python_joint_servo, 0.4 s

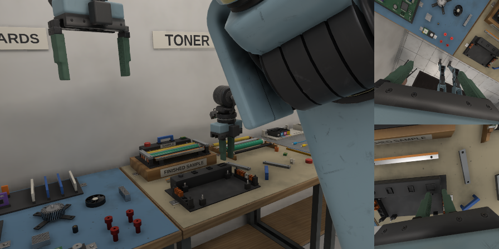R joints 103 41 -100 102 -99 77 71, 479 -196 80, 1 0 -100, -14 -99 0, 26. L joints -3 139 36 107 133 -80 38, 426 284 386, 0 0 -100, 0 -100 0, 110. Torso joints 459. Base. Camera -39 533 384, 68 -70 -21, -73 -69 -5
right.servo_j([1.798, 0.712, -1.737, 1.783, -1.724, 1.351, 1.237])
right.gripper.move(0.026)
left.servo_j([-0.060, 2.425, 0.623, 1.867, 2.320, -1.394, 0.671])
left.gripper.move(0.110)
torso.move(0.459)
base.move(0.000, 0.000, 0.000)

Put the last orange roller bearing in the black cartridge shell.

right.servo_j([1.800, 0.978, -1.745, 1.786, -1.704, 1.323, 0.872])
